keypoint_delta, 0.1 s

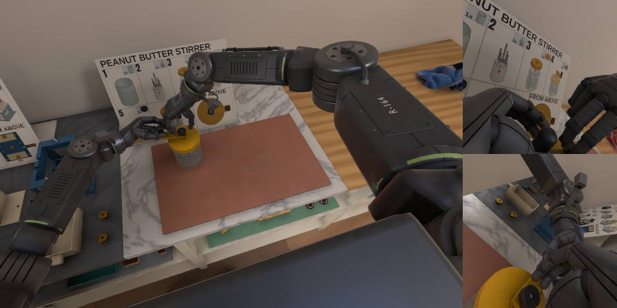R -144 501 413, 1 100 1, -96 1 -29, 34, tips 13 16 104, 20 62 105, 5 62 105, -8 33 55, -18 33 50. L -203 509 412, 96 26 6, 6 0 -100, 22, tips 13 -22 104, 20 -57 106, 5 -56 105, -8 -34 55, -18 -33 50. Base. Head -17 57. Camera 677, 0 84 54, 100 0 0

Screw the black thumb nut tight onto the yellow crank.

R500510499481501514514500486t500504500i500496500m500495500r500500500l500500499 L500499516498502492503502483t500501500i500500500m500500500l500500500 B500500500
